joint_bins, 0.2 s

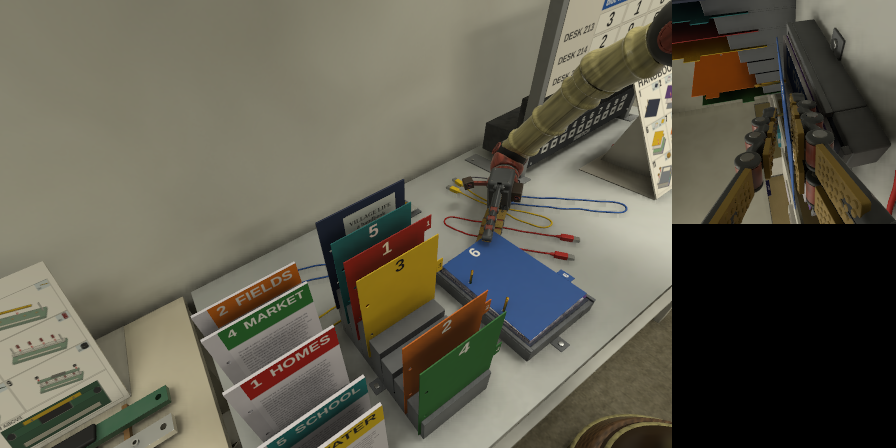R joints 7 68 21 59 56 99 122, 600 163 68, -44 88 -17, 0 -19 -98, 12. Torso joints 264. Base. Camera 304 688 630, 67 -36 -65, -58 -80 -15

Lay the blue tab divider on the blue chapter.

129 113 130 137 115 109 130 23 128 128 128 128
